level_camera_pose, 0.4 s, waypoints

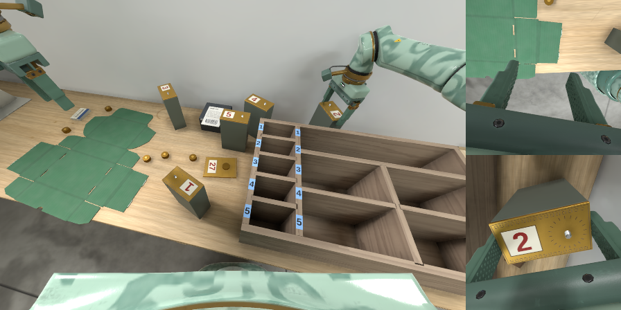R 355 394 471, -2 100 0, -19 0 98, 97. L -377 219 303, 1 100 0, 88 -1 -47, 58. Base. Head 0 54. Camera 547, 0 81 58, 100 0 0
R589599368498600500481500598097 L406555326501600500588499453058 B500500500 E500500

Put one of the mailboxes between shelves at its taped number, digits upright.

R589597368498600500481500598087
